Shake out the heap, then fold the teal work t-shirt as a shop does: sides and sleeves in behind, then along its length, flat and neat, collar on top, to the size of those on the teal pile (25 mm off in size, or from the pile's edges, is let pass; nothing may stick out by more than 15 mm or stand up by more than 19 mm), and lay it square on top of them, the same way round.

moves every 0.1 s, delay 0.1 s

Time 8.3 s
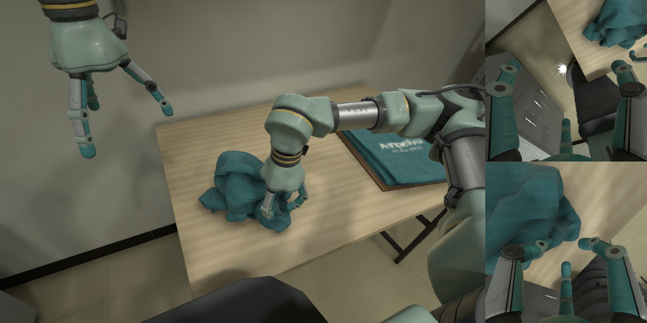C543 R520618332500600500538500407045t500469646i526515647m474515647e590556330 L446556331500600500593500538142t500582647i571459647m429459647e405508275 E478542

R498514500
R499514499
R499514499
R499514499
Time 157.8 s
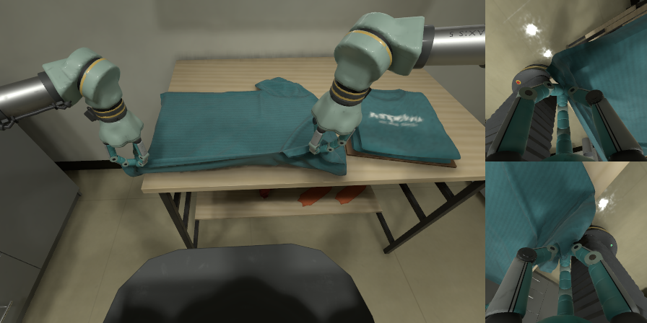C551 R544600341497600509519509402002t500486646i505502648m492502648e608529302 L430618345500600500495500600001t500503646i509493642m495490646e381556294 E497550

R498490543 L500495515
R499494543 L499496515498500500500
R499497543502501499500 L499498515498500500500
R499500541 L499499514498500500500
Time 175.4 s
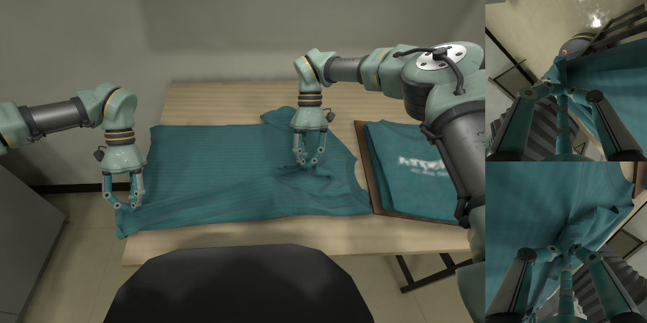C551 R543625347503583444508444418001t500487645i506502648m494504647e573549322 L432627316503581442496558581001t500503646i509493642m496490646e386561298 E497550

hold
R499499498 L501499500
R496500497 L501500500
R493501496
R491501495 L501500500
R490501495 L501500501
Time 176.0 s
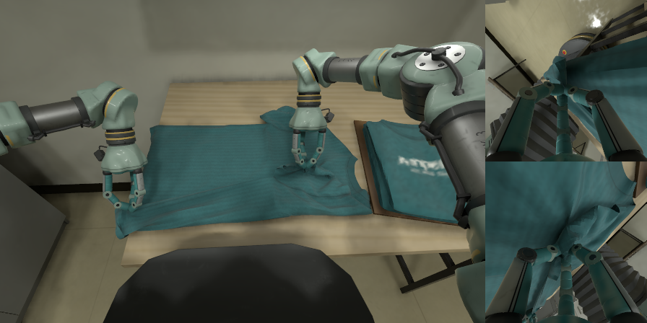C551 R542625347503583444508444417001t500487645i506502648m494504647e572549322 L432627316503581442496558581001t500503646i509493642m496490646e386561298 E497550

R490501495
R490502495 L501500501
R490502495 L501500501
R491502495
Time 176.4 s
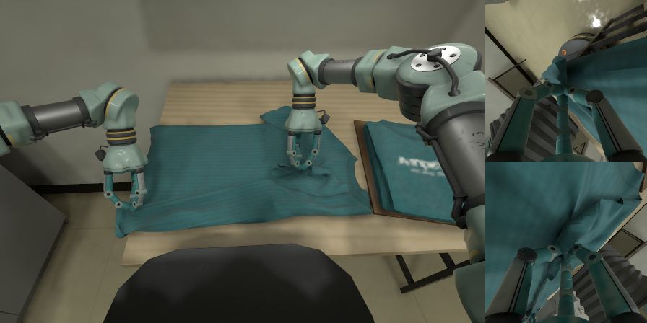C551 R538626346503583444508444417001t500487645i506502648m494504647e571550322 L432627317503581442496558581001t500503646i509493642m496490646e387561299 E497550

R492501495 L501499501
R494501496
hold
hold
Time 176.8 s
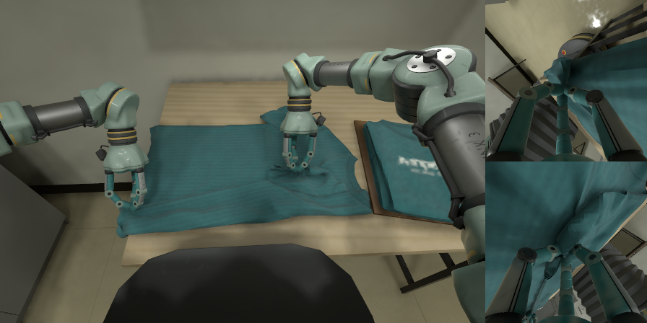C551 R536626345503583444508444417001t500487645i506502648m494504647e570551322 L432627318503581442496558581001t500503646i509493642m496490646e387562299 E497550

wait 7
Rt500527483i463479462m535479465 Lt500472478i475516479m530525468
Rt500512492i481490482m518490484 Lt500491490i489509492m514516485
Rt500494500i506504496m494503497 Lt500514499i506498502m491503498
Rt500487501i516510498m484508499 Lt500521501i513494505m483497501
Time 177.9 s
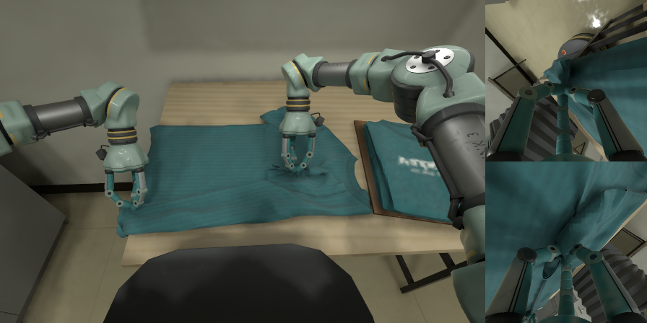C551 R535627345503583444508444417004t500487644i507503646m493505645e570551323 L432627318503581442496558581002t500508645i509495642m495493644e387561299 E497550

Rt500486503i518511500m482509501 Lt500521501i515490506m480494502
Rt500491502 Lt500512501i510494503m487494502
Rt500498501i505503501m495503501 Lt500503500i503498501m495497501
Rm500500501 Lt500499500m500499500
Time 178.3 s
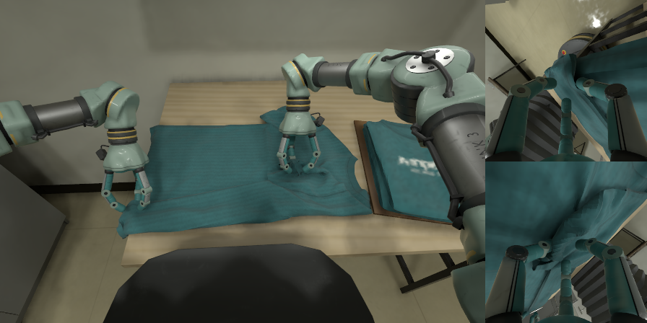C551 R535627345503583444508444417037t500474647i523513647m477513647e570551323 L432627318503581442496558581036t500526647i522487647m477487647e387561299 E497550

hold
hold
Ri499500500m501500500
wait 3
R501496502502500500500 L501496503
R502493509504500500500 L501491510
R502488514506500500500 L500486517
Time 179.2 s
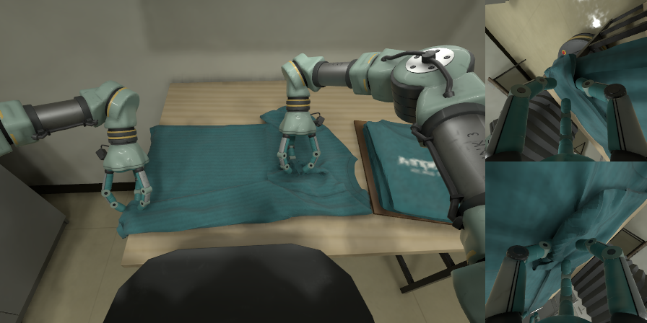C551 R536626346503584445508445417035t500474647i522513647m478513647e570550323 L432627319503581442496558581036t500526647i522487647m478487646e388561299 E497550

R502485517507500501500 L500482521502498501500
R503483516509499501500 L499480521505496502500
R503481515510498502500 L499479521508494503500
R503480513511497502500 L499478520510493504500
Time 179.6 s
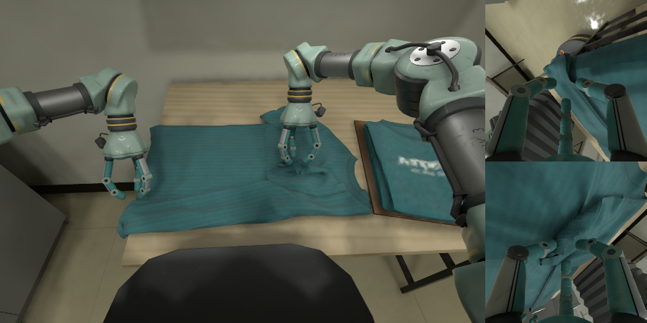C551 R536623351503587451508451413035t500474647i522513647m478513647e569548322 L432622324503582444494557582035t500526647i522487647m478487646e390558301 E497550

R503478512512497502500 L500477520511492504500
R503478511512497502500 L500477520512491505500
R503477511513497502500 L500477520513491505500
R503477510512496502500 L500478518513491505500
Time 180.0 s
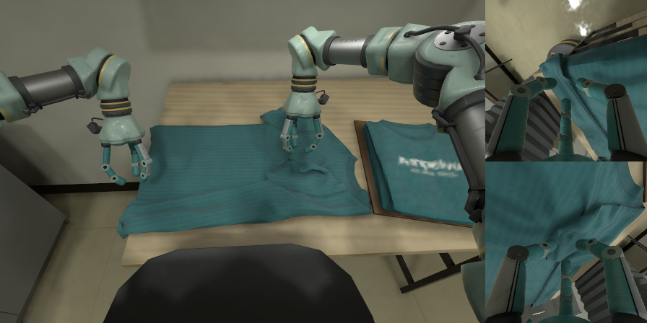C551 R537616356502593464512464408035t500474647i522513647m478513647e574541321 L432615332504589455483545588035t500526647i522487647m478487646e389553301 E497550

R503477508513496502500 L500479516512491504500
R503477507512496501500 L500479514512491504500
R503477505512496501500 L500481512512492504500
R503478504511497501500 L501481510511492504500
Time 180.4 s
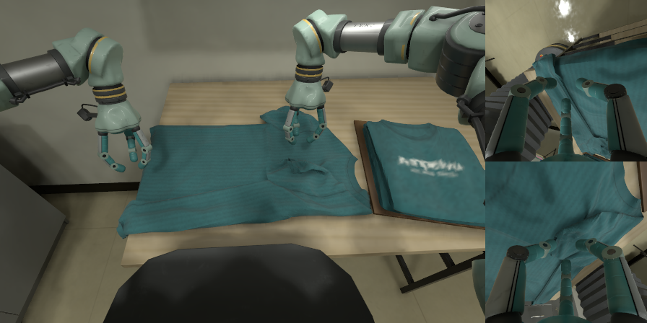C551 R538609359502597476517476404035t500474647i522513647m478513647e579535318 L432609338503595468473532591035t500526647i522487647m478487646e388549300 E497550

R502478503511497502500 L501483507511492504500
R503480501510497502500 L501485504510493504500
R502481500510497502500 L501487502509493503500
R502485499508497501500 L501489501508495503500
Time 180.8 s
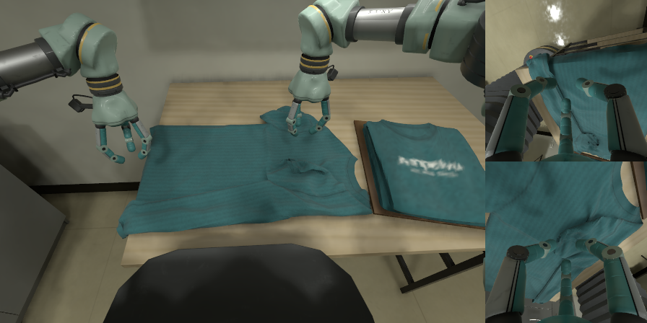C551 R538603361501599487520487403035t500474647i522513647m478513647e584531316 L432605340502598478464521591035t500526647i522487647m478487646e386547298 E497550

R501489499
hold
hold
hold
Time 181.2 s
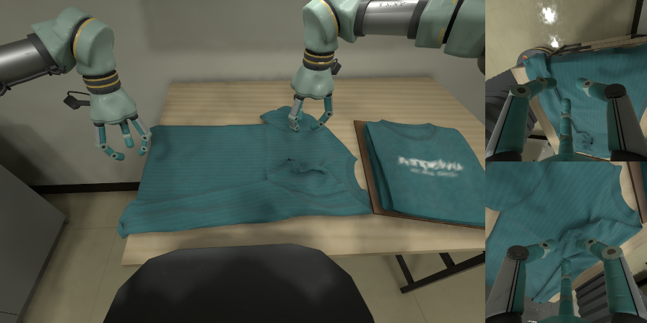C551 R538601361501600492522492403035t500474647i522513647m478513647e586529315 L432603341501599483462516591035t500526647i522487647m478487646e385547297 E497550

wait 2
B503500500
B510500500
B516500500
B516500500
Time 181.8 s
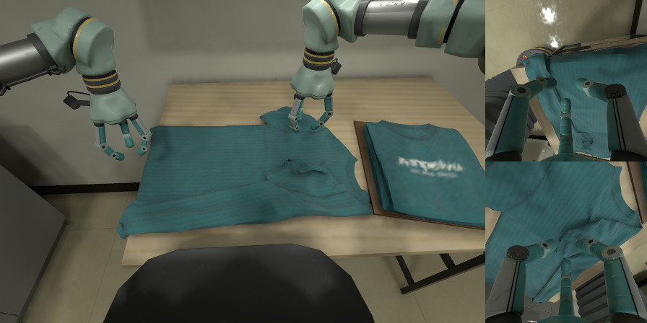C550 R538600362501600492522492403035t500474647i522513647m478513647e585530317 L432603341501599483462516591035t500526647i522487647m478487646e385547300 E497550

hold
hold
hold
hold
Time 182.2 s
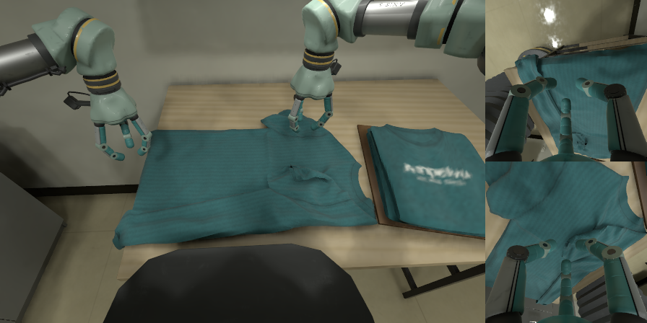C551 R538602360501600491522491403035t500474647i522513647m478513647e586529312 L432604340501598482462517591035t500526647i522487647m478487646e385546295 E497550

hold
hold
hold
hold
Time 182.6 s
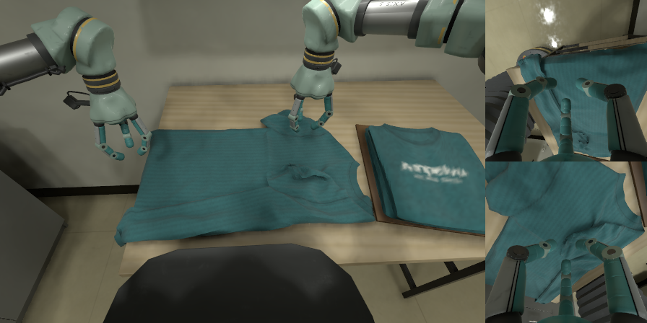C551 R538601361501600492522492403035t500474647i522513647m478513647e586529315 L432604341501599483462516591035t500526647i522487647m478487646e385547298 E497550

hold
R501500506503501500500t500503500i499499500m502498500 L500500506501496500500t500501500i502499499m499499500
R501504516505502501500t500504499i496497499m505497498 L500504515502492501500t500502500m498499500
R502508527508503501500t500510496i488493495m513492494 L500508525503488501500i502499500
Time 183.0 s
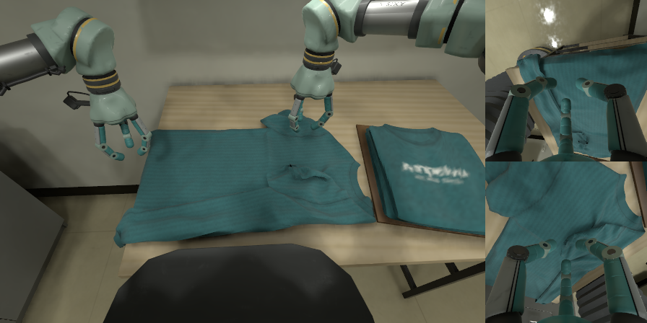C551 R538601362501600493522493403033t500476647i522513647m479512647e585530315 L432604342501599483460516590037t500526647i523487647m477486646e386547298 E497550

R503510533509504501500t500501500i499499500m501500500 L501509531504486501500
R503510537511504501500t500498501 L501510534505484501500
R503510538512504501500 L501510535506483502500
R503510539513504502500 L500510537506482502500
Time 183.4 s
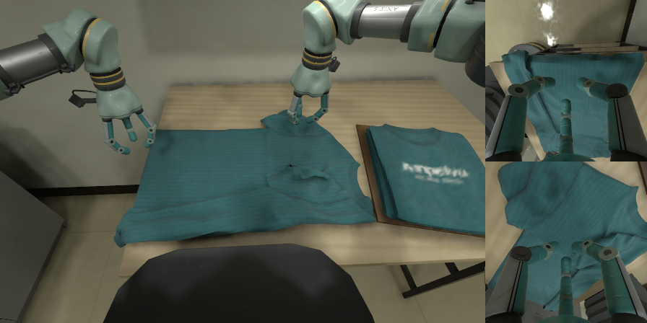C551 R539604372500600502518502402026t500478646i518510646m482511646e583533317 L432607351502599487447512584040t500528647i524486647m476486646e390549301 E497550

R503510541513505502500t500499500 L500510538506482502500
R504511542513505502500m499500500 L500511539506481502500
R504511543513505501500 L500512540506481502500
R503512542513505501500 L500511539506481501500
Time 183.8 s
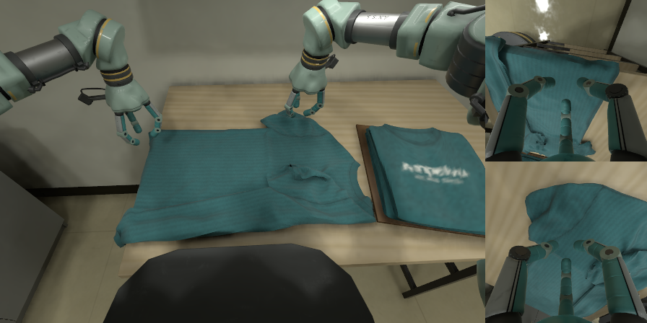C551 R540608386498599515513515402029t500477646i520511646m481511647e580538319 L432610363502600493432506573040t500528647i524486647m476486646e397552306 E497550

R503511541513505501500 L500511538506482501500
R503511539513504501500 L500510536506483501500
R503509536512504502500 L501509534505484502500
R503509533511504501500 L501509531505485502500
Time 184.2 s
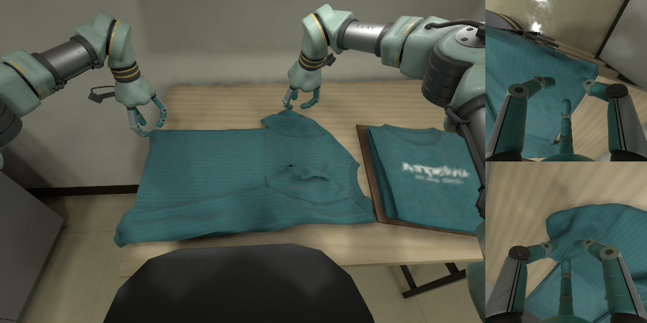C551 R541612399498596528508528404029t500477646i520511646m480511647e575544321 L432614376502600499419502558040t500528647i524486647m476486646e406555311 E497550

R503508530510503501500 L501508528504486502500
R502505521 L500505519504490501500
R501502511 L500502510
R500499503502501500500
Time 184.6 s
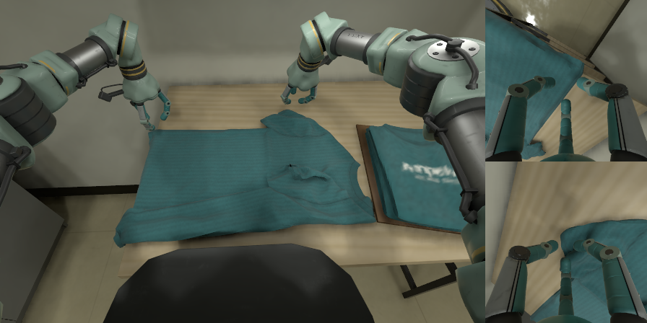C551 R542614408498593536505536407029t500477646i520511646m480511647e571548322 L432617384500600503412499547040t500528647i524486647m476486646e413556313 E497550

hold
hold
hold
hold
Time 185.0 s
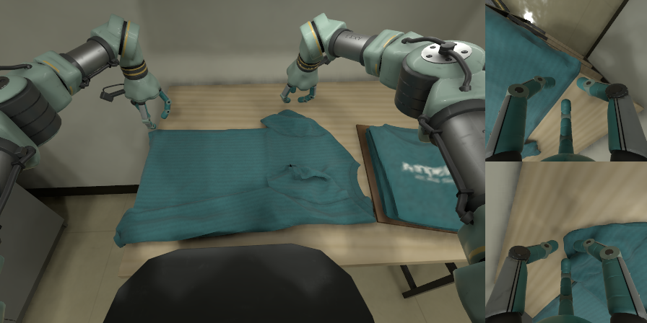C551 R542614409499593537504537407029t500477646i520511646m480511647e570549322 L432617385500600504411498546040t500528647i524486647m476486646e414556314 E497550

hold
hold
R500499497 L500498497
hold
L500498497
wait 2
R500501500501500500500t500496500i504503500m496502500 L500501499t500503500i503499500m497499500
R499504503t500492500i507504500m493504500 L500504501
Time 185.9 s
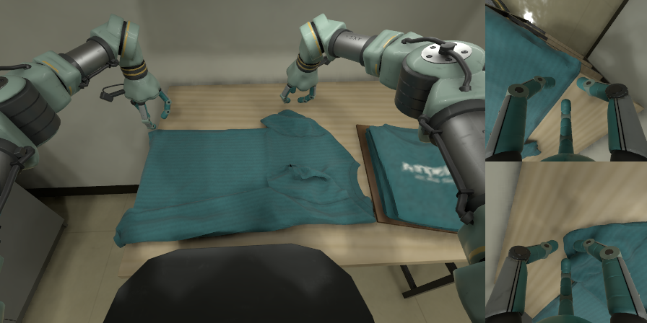C551 R542615409499593537504537407030t500477646i520511646m480511647e571549322 L432617385500600504411498546040t500528647i524486647m476486646e413556314 E497550

R498507505502500500500 L500507503
R497508506 L500509504i501499500
R497510506502500501500t500499500 L499510504501500500500
R497510506503500501500 L499511503
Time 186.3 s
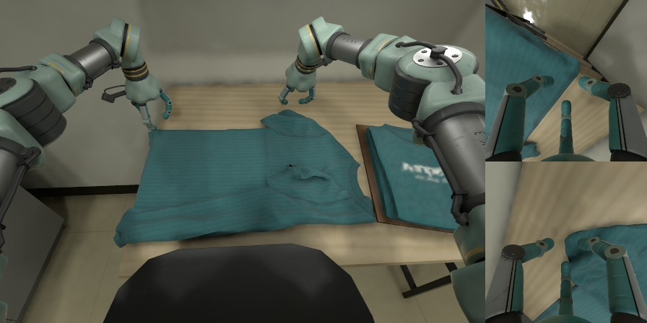C551 R541617411498592539504539408045t500469646i526515646m474515647e567551323 L432619386500600504411498546046t500531647i527485647m473485646e416558315 E497550

R498511505 L499511502
R498512504503500500500 L499512501
R499513502 L500512500501500501500
R500513500502500500500 L500512498
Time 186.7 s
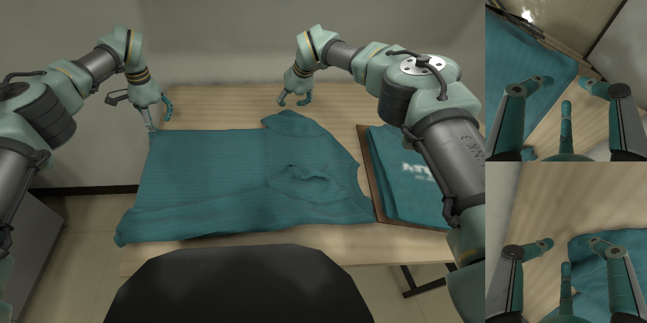C551 R540621414498591541504541409045t500469647i526515646m473515647e565555323 L431623388500600505411498546046t500531647i527485647m473485646e419560315 E497550

R500514498 L500512497
R500513498 L500512497501500500500
R500512497501500500500 L500512497
R500512497 L500511497
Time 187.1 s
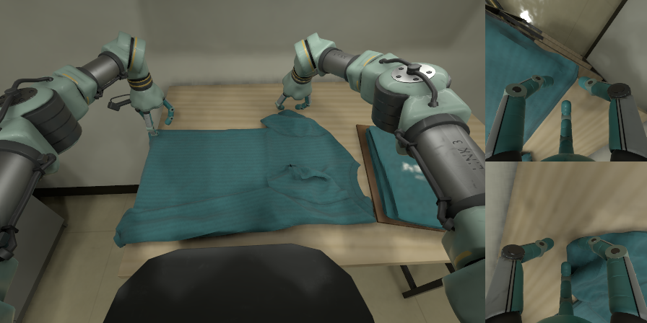C551 R540625414498591542504542409045t500469647i526515646m473515647e564558323 L431627388499600505411497546046t500531647i527485647m473485646e419563315 E497550

R500511496 L500510497
R500510496 L501509497
R500507497
hold
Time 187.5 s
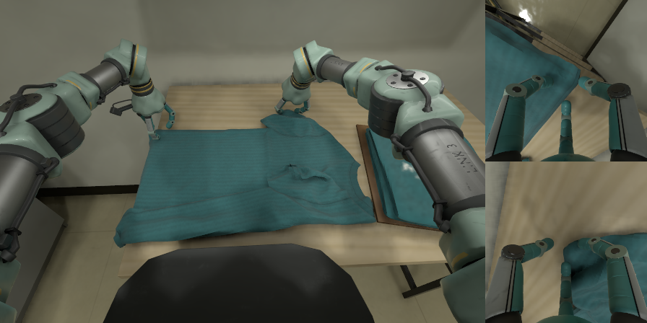C551 R540629414498591542504542410045t500469647i526515646m473515647e564560323 L431631388500600505411497546046t500531647i527485647m473485646e419565315 E497550

L501500498
hold
hold
hold
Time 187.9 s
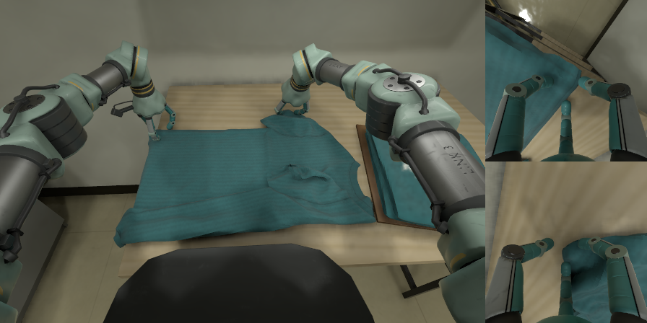C551 R540630414498591542504542410045t500469647i526515646m473515647e563561323 L432631388500600505411497546046t500531647i527485647m473485646e420565315 E497550

hold
hold
R501498496 Li499498500
R501497495
hold
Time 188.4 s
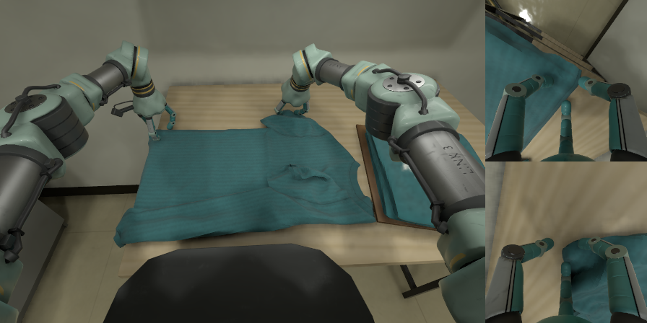C551 R540630414498591542504542409045t500469647i526515646m473515647e563561323 L432631388500600505411497546046t500531647i527485646m473485646e420565315 E497550

hold
hold
hold
Rt500504500i497498500m504498500 Lt500496500i497501501m504502500
Rt500505500i496498500 L500500497500500500500t500495500i496502500
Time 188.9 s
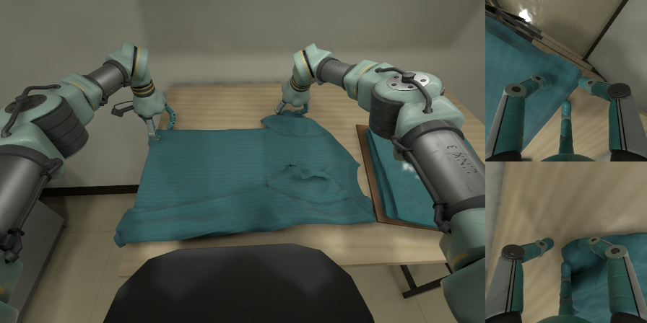C551 R540630414498591542504542410045t500469646i526515646m473515647e565560323 L432632388500600505411497546046t500531647i527485646m473485646e420565315 E497550

Rt500505500i496498500m505498500 Lt500495500m504502500
R500499497t500505500i496498500m505498500 L499500497499500500500t500495500i496502500m504502500
R500500497t500505500i496498500m504497500 L499500497t500495500i496502500m504502500
Rt500505500i496498500m504497500 Lt500495500m504502500
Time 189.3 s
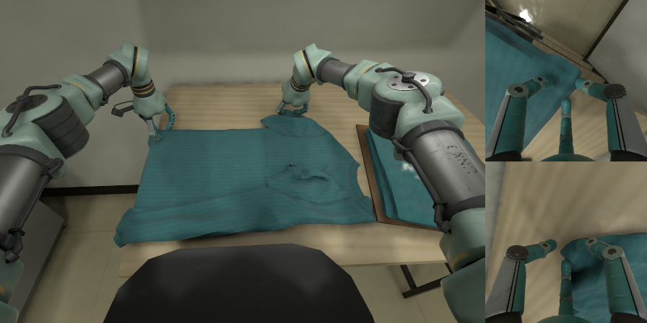C551 R540630414498591542504542410033t500476646i522512646m479513647e565560323 L432632388500600504411498546035t500524647i523487646m478487647e421565315 E497550

Rt500505500i496498500m504497500 L500500497t500495500i496502500m504502500
R500499497t500505500i496498500m505497500 Lt500495500m504502500
R500499497t500505500i496498500m505497500 L500500497500500500500t500495500i496502500m504502500
R500500497t500505500i496497500m505497500 Lt500495500m504503500
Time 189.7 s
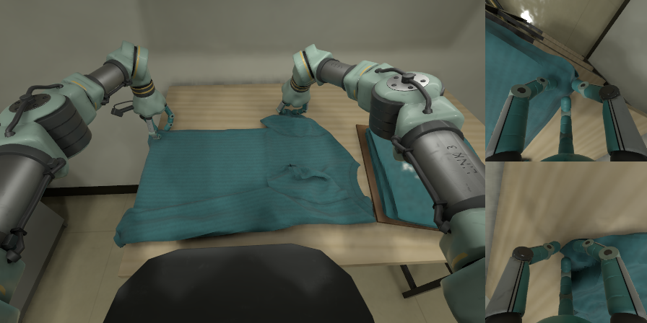C551 R540630413498591542504542410023t500482646i518510647m483510647e565561323 L431632388500600504411498546026t500518647i520488646m482489647e421565315 E497550

Rt500505500i496497500m505497500 Lt500495500i496502500m504503500
Rt500505500i496497500m505497500 Lt500495500m505503500
Rt500505500i495498500m505497500 Lt500495500i496502501m505503500
R500499497t500505500i495498500m505497500 Lt500495500m505503500
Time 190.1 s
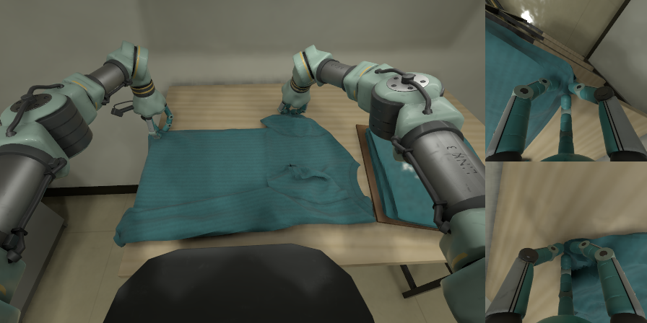C551 R540631413498591542504542410009t500489647i513507647m489506647e565561323 L431632388500600504411498546015t500512647i517490646m486492647e422565316 E497550

R500500497t500505500i495497500m506497499 Lt500495500i496503500m506503499
Rt500505500i495497500m506497499 Lt500494500i495503500m506504499
Rt500506500i494497500m507496499 Lt500494500i495503500m506504499
R500499497t500507499i493496499 Li494503500m502502499
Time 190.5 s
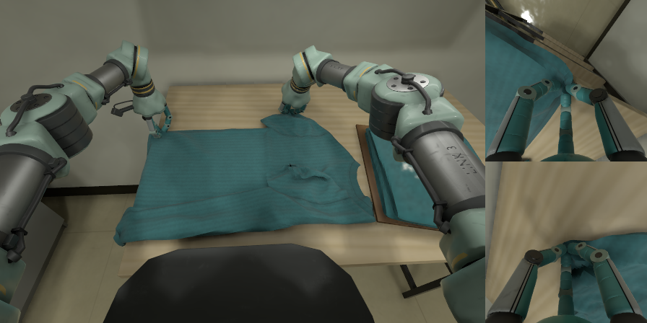C551 R540631413498591542504542410002t500493648i509505648m492505649e565561323 L431632388500600504411498546009t500508648i515492647m489493648e422564316 E497550

Ri492496498m503498497 Lt500498498i494504499m502502498
Rt500510495i487493493m514492492 Lt500495497i496502498m505504497
Rt500523485i472484478m530483477 Lt500483490i482511488m521513487
Rt500533475i461478461m541478461 Lt500471481i469518475m533520473
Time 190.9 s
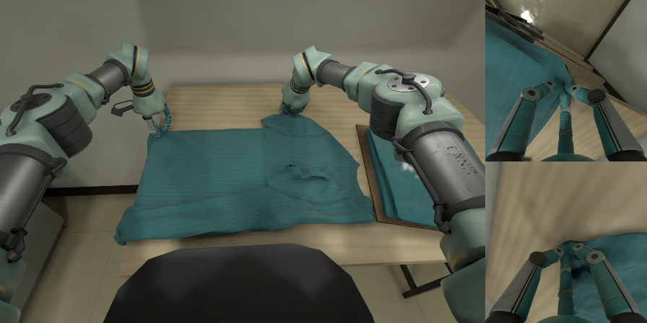C551 R540631413498591542504542410000t500495648i508504649m493503649e565561323 L431631388500600504411498546006t500507648i512493647m490493648e422565316 E497550

Rt500535471i459477456m543477455 Lt500464472i463523463m539525459
Rt500534472m542477456 Lt500465473i465522465m538525460
Ri460478458m542477456
hold
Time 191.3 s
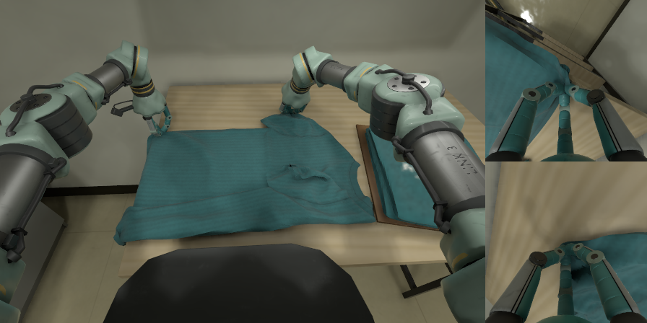C551 R540631413498591542504542409000t500497647i507503648m493503648e565561323 L431632388500600504411498546002t500505647i508493646m493492647e422565316 E497550

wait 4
R500495499 L501498496
R500492499501500500500 L501496494
R500488500502500500500 L501493493
R500485500 L500490492
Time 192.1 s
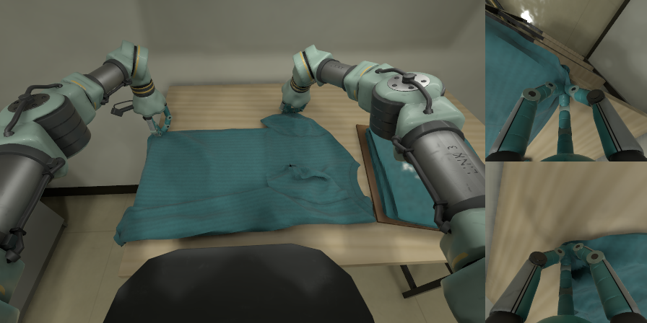C551 R540630413498590543504543410000t500497647i507503648m493503648e566560323 L432631387500600504411498546001t500505647i508493646m493492647e420564315 E497550

R500483500502500500500 L500488491
R500482500502500500500 L500487492
R499484500 L500488492
R500486500502500500500 L500489493
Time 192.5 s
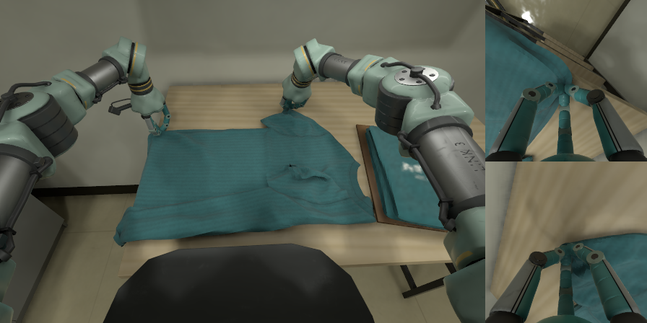C551 R540625414498589545504545411000t500497647i507503648m493503648e567557323 L431628386500600504411498546001t500505647i508493646m493492647e416563314 E497550

R500490500
hold
hold
hold
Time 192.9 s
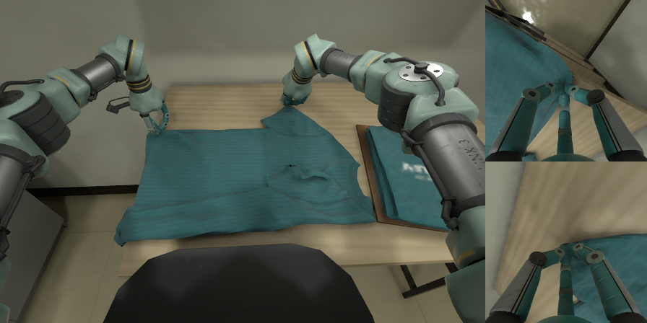C551 R540623415498589546504546411000t500497647i507503648m493503648e567556323 L432626385500600504411498546001t500505647i508493646m493492647e414562314 E497550

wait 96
R500492494 L500495496
R500486492 L500492494
R501480489499500500500 L500489492501500500500
R502478487 L501488490
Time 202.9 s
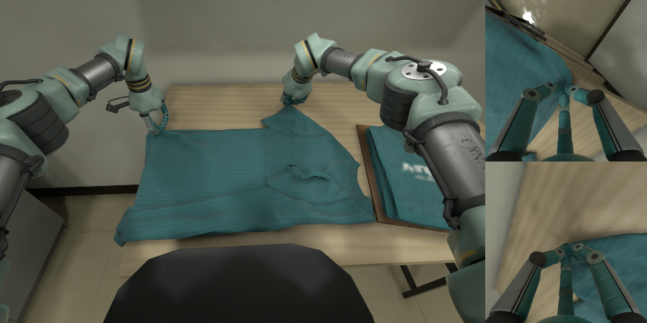C551 R540622414498589546504546411000t500497647i507503648m493503648e568555322 L431626384500600504411498546001t500505647i508493646m493492647e414561313 E497550

R501477486 L501487490502500500500
R501476485 L501487489
R501475484499500500500 L501487489
R501473482 L501487488501500500500
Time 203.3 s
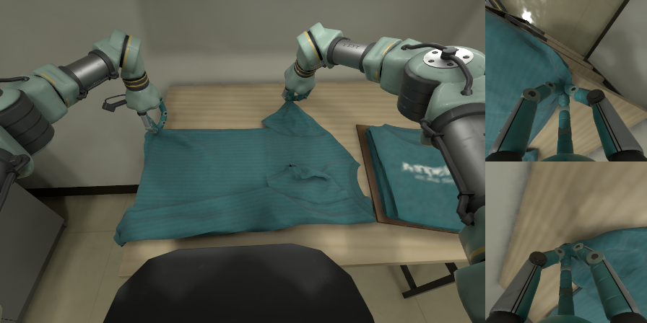C551 R540615411498589545504545411000t500497647i507503648m493503648e574548321 L432622382500600506411497546001t500505647i508493646m493492647e408559311 E497550

R502473480 L501486488502500500500
R501473478 L501486487503500500500
R502473476 L501486485504500500500
R501473473 L501487484505500500500
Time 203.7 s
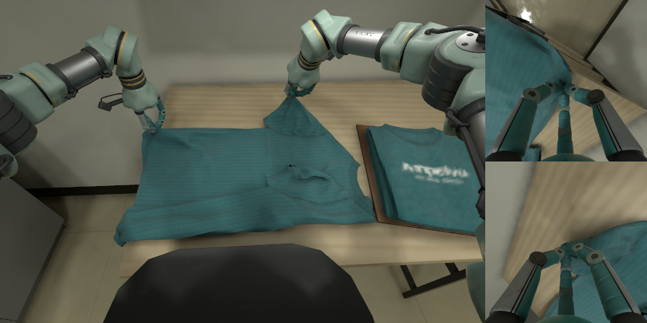C551 R541607405498590544504545411000t500497647i507503648m493503648e580541319 L432618379500600508411496546001t500505647i508493646m493492647e402558309 E497550

R502474471 L501487483505500500500
R502474469 L501487482505500500500
R502476467 L502488482506500500500
R502478465 L502489481506500500500
